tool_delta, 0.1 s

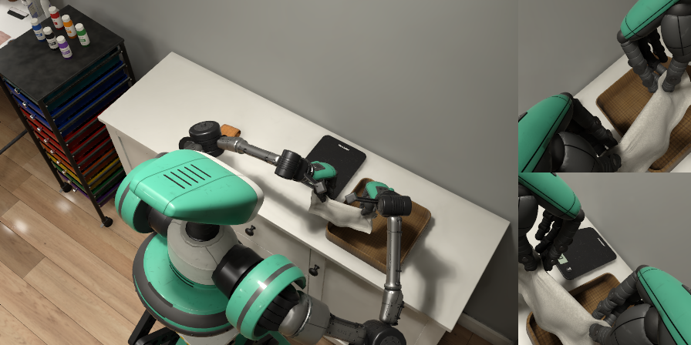R 234 1341 817, -19 98 2, 10 0 99, 3, tips 17 35 125, 21 53 126, 3 52 126, -12 47 122, -28 49 109. L 132 1344 866, 11 98 -14, -77 0 -63, 3, tips 17 -31 125, 21 -50 126, 4 -49 126, -13 -47 122, -27 -49 109. Base. Camera 2328, -4 82 58, 100 5 0

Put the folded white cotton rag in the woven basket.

R501500500500500500497t499513495i499489496m501495498r500500500l500500500 L499501499500500500497t499490497i499507498m500505497r500500500l500500500 B505461500
